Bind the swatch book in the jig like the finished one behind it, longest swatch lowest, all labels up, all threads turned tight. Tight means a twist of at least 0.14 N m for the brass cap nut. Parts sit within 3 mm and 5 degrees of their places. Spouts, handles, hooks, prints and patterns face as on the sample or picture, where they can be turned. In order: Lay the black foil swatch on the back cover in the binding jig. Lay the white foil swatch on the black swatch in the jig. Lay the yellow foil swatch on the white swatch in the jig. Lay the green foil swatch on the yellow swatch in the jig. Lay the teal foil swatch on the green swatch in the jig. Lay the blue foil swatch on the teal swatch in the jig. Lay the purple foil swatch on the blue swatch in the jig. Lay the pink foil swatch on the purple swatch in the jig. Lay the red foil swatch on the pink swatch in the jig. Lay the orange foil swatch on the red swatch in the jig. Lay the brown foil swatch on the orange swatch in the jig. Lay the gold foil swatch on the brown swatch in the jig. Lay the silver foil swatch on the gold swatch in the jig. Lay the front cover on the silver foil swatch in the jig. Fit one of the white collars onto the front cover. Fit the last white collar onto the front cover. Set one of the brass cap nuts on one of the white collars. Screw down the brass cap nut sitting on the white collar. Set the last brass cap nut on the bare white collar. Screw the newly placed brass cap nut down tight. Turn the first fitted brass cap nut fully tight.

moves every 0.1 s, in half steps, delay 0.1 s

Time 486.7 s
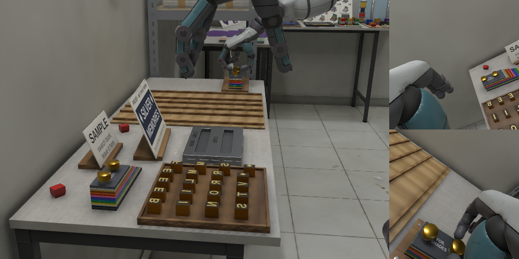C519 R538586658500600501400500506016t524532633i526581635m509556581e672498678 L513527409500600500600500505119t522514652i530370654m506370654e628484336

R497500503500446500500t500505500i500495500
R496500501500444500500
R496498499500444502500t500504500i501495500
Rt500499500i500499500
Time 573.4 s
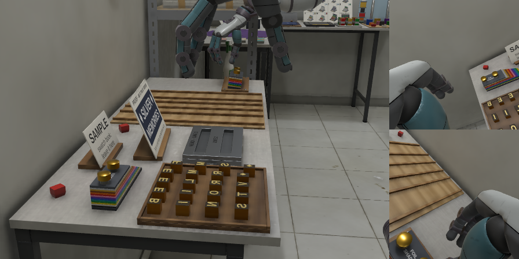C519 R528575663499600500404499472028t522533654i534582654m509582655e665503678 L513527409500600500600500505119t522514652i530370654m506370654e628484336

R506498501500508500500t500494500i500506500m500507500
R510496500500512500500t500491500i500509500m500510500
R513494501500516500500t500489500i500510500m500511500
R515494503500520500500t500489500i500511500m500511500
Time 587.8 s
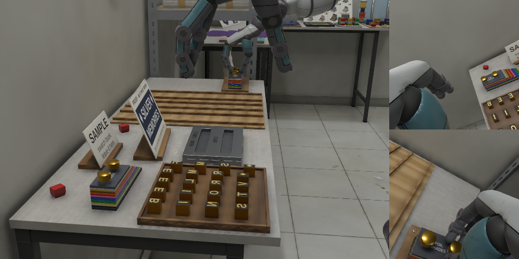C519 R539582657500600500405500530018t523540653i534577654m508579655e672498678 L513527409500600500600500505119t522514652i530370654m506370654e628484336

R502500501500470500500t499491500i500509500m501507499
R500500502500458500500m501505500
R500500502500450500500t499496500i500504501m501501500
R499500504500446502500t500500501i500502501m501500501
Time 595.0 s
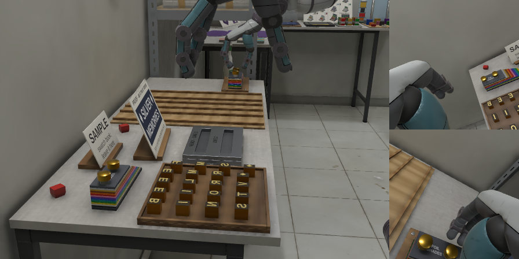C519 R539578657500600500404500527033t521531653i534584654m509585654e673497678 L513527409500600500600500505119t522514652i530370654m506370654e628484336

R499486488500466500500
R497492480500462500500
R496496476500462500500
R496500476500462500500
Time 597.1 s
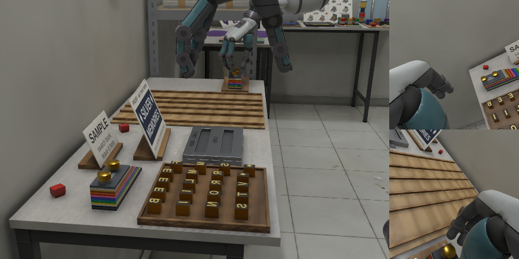C519 R538578646500600500414500449033t521531653i534584654m509585654e668502678 L513527409500600500600500505119t522514652i530370654m506370654e628484336

R500518500t500501500i500499500m500498500
R500514500t500503500m500499500
R500510500t501508499i499496500m500496499
Rt500501500i500499500m500499500
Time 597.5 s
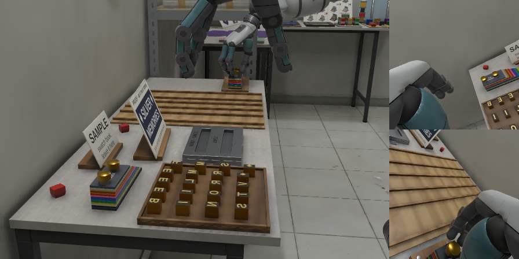C519 R538581645500600500414500449031t521532653i534584654m509584654e668504678 L513527409500600500600500505119t522514652i530370654m506370654e628484336

hold
Rt499499500i500499500m500499500
Rt500503500i500495500m500496500
R500502500m500495500
Rt500504500i500495500m500496500
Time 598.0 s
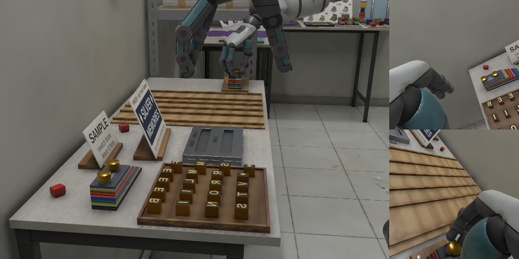C519 R538582645500600500414500449025t521535653i533581655m509581654e668504678 L513527409500600500600500505119t522514652i530370654m506370654e628484336

Rt500503500i501500500m500501500
Rt500503500i500501500
Rt500504499i499497499m500497499
Rt501515495i498490497m500490496
Rt502524491i498485495m499485494
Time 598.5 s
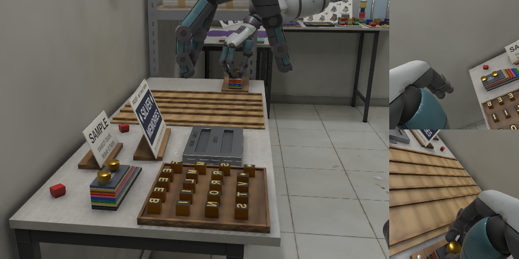C519 R538582645500600500414500449019t522540653i534578655m509580654e668504678 L513527409500600500600500505119t522514652i530370654m506370654e628484336

Rm499487495
Rt502523492i498487496
Rt502522492i498488496m500489496
hold
R502498500500506498500t502520493i498490497m499490496
R502498500500518498500t502518494m499491496
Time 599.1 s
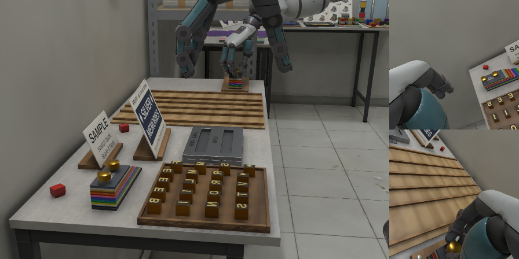C519 R538582645500600500414500449014t522541652i534575654m509577654e667504678 L513527409500600500600500505119t522514652i530370654m506370654e628484336

R501498498500534500500t502517494i498491497
R501498498500548500500t502516495m500492497
R501500496498556500500
R501500496498558500500t502518494m500491497
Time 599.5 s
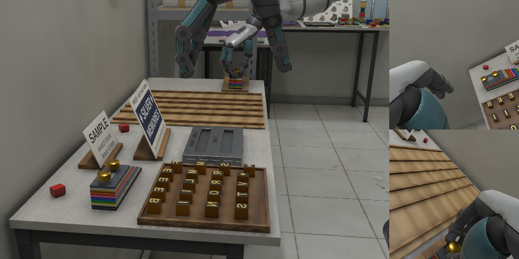C519 R538582645501600500405501470014t522541652i534576654m509577654e670502678 L513527409500600500600500505119t522514652i530370654m506370654e628484336

R501500496500558500500
R501500496500560500500
R501500494500566500500e479516499
R501500494500572500500t502514496i499493498m499493497
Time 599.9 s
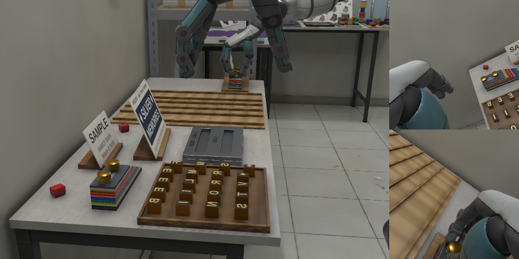C519 R538582645500600500401500513015t521541652i534575654m509577654e670501678 L513527409500600500600500505119t522514652i530370654m506370654e628484336

R499500494500562500500t501505499i500497499m500497499
R499500496501544498500t500499500i500501500m501500500
R500500498501524498500m500501500
hold
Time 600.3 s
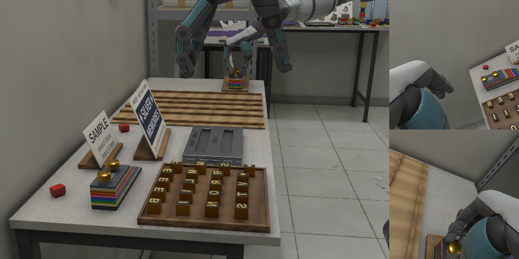C519 R538582644500600500415500553017t521540653i534576654m509578654e665507678 L513527409500600500600500505119t522514652i530370654m506370654e628484336

R501500498500488500500t501500500i500501500m500500499
R502500500500472500500t500498500i500503500m500502500
R502500501502454500500t500493500i500507500m500506500
R502500501502438500500t500493500m500506500
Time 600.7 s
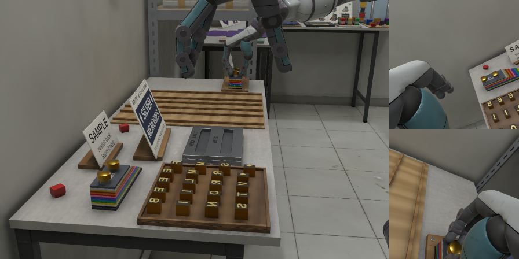C519 R538582644500600500413500549020t521539653i534578654m509580654e665506678 L513527409500600500600500505119t522514652i530370654m506370654e628484336

R503500503500430500500m500504500
R501500506498434500500m500501500
R499500504498440500500t500499501m500499500
R499500504498442500500
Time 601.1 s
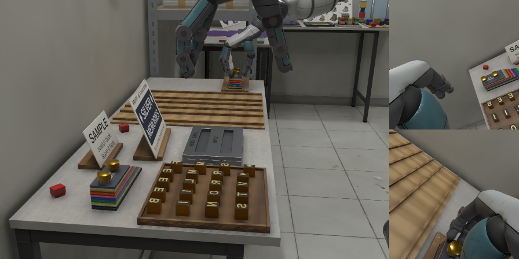C519 R538582644501600501400501504032t521532652i534584654m509586654e670501678 L513527409500600500600500505119t522514652i530370654m506370654e628484336

R499498504500448500500
R499498504500458502500i500499500m500499500
R499498502498472500500
R498500500498488500500
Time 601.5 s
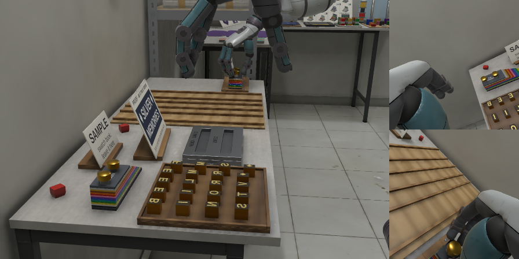C519 R538582645500600501406500467032t521532653i534584654m509585654e670501678 L513527409500600500600500505119t522514652i530370654m506370654e628484336

hold
hold
hold
R502502500t501504500i500498500m500497500
Rt501506500i500494500m500494500
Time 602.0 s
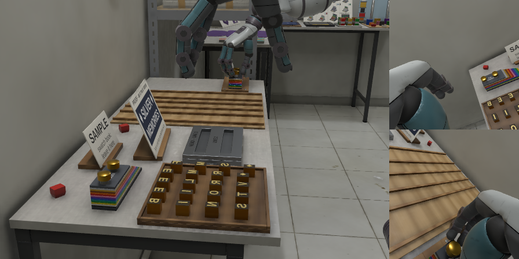C519 R538582645500600500408500462031t521532653i534583654m509584654e669502678 L513527409500600500600500505119t522514652i530370654m506370654e628484336

Ri500496500m500495500
Rt500505500i500496500m500495500
Rt500505500i500496500m500501500
Ri500496500m500501500
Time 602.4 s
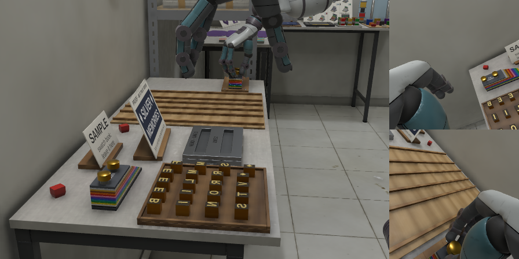C519 R538582645500600500408500462020t522539654i534578655m509579655e669502678 L513527409500600500600500505119t522514652i530370654m506370654e628484336

R502500500500504500500t500505498i499498499m500496498
R502500500500510500500t501514495i499494498m500491497
R500500500500518500500t501516495i498493498m500490497
R500500498500526500500t502518494i498491497m499489496
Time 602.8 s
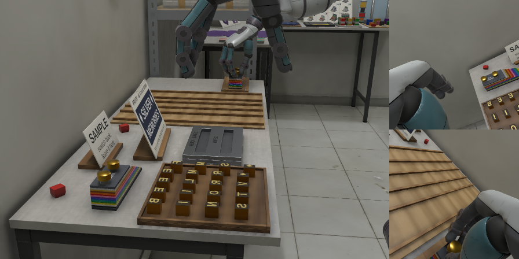C519 R538583645500600500406500466016t522542653i534577654m509579654e670501678 L513527409500600500600500505119t522514652i530370654m506370654e628484336

R501500498500532500500t502519494i498491497
R502500500500532498500t502518494
R502500500500532498500i499492497
R500500498500532500500t503519493i499491497m500489496
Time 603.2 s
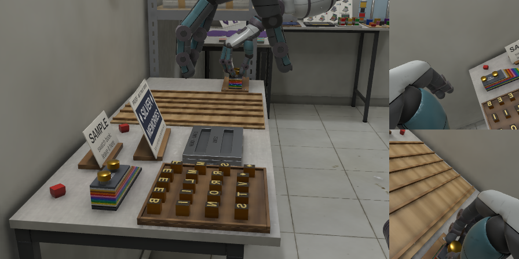C519 R538583645501600500401501488014t521542652i533576654m508578654e671500678 L513527409500600500600500505119t522514652i530370654m506370654e628484336

R500500498500532500500t503518494i499492497m500490496
R501500498500532500500t503519494m500489496
R501500498500532500500t503521492i498490496m500488495
R500500498500532500500t503524491i498489496m500487494
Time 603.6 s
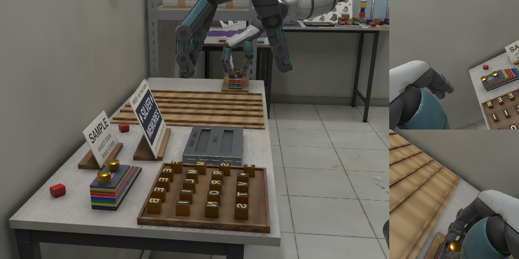C519 R538583645500600500401500512013t521543652i534576654m509578654e670501678 L513527409500600500600500505119t522514652i530370654m506370654e628484336

R500500498500532500500t503523491
R500500498500530500500m499486494
R500500498500518500500t504521492i497491497m499487495
Rt504516495i498493498m499489496
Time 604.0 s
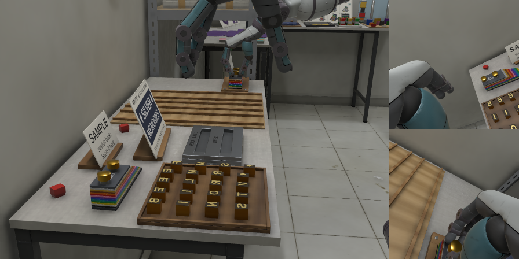C519 R538583644500600500406500534013t520543652i534575653m509578654e668503678 L513527409500600500600500505119t522514652i530370654m506370654e628484336

Rt505519493i498492497m499487495
Rt505523492i498490497m499486495
Rt503518494i498492498m500489496
Rt501506498i499497499m500496498
Rt500499500i500501500m501500500
R502500500500502498500m500501500
Rt500499500i500501500m500501500
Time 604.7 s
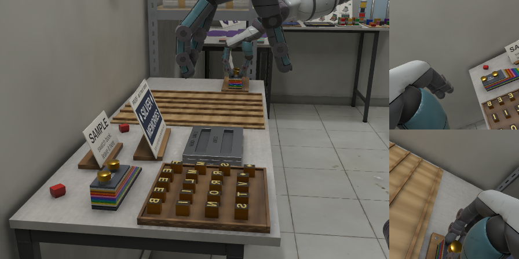C519 R538583644500600500406500534016t520541652i534576654m508580655e668504678 L513527409500600500600500505119t522514652i530370654m506370654e628484336

R500500500i500501500
Rt500497500i500503500m500502500
Rt500491500i500507500m500506499
Ri499509500m501507499
Rt501494501i499505501m501503500
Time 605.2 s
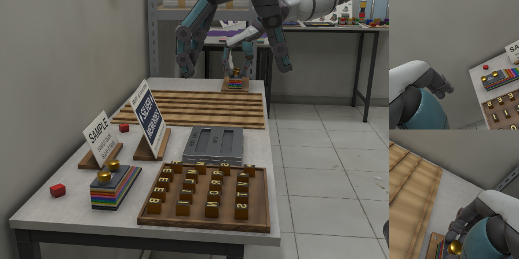C519 R538582644501600500406501535023t520538652i534580654m508583654e668504678 L513527409500600500600500505119t522514652i530370654m506370654e628484336

Rm501499501
Rt501499501
R500498500i500499500
R500498500500496500500
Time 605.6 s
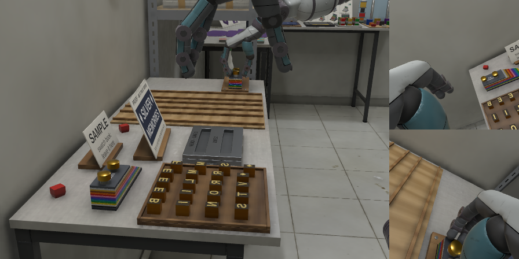C519 R538582644501600500406501535033t521532653i533585655m509585655e668504678 L513527409500600500600500505119t522514652i530370654m506370654e628484336

R500498502500490502500
R500500502500480502500
R500500502500470500500
R502500501500458500500
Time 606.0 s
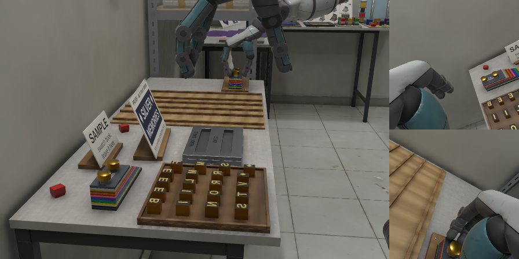C519 R538582644500600500404500527033t521532653i533585655m509585655e669503678 L513527409500600500600500505119t522514652i530370654m506370654e628484336

R500500502500448500500
R501500504500442500500
R499500504500448500500t500501500i500499500m500499500
R499498502500460502500
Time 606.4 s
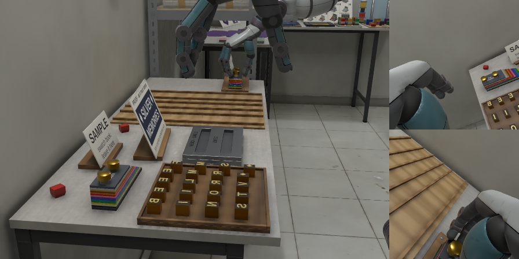C519 R538582645501600500400501492033t521532653i533585655m509585655e671501678 L513527409500600500600500505119t522514652i530370654m506370654e628484336

R498498500498476500500
R498500500498490500500
R500500500
hold
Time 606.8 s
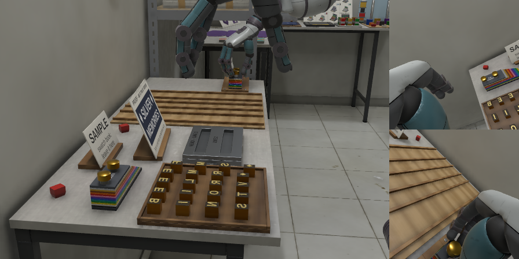C519 R538582645500600500404500472031t521532653i533584655m509584655e670501678 L513527409500600500600500505119t522514652i530370654m506370654e628484336

hold
Rt500504500i500496500m500496500
R500502502t500505500i500494500m500494500
Rt500505500i500494500m500494500
Rt500505500i500494500m500497500
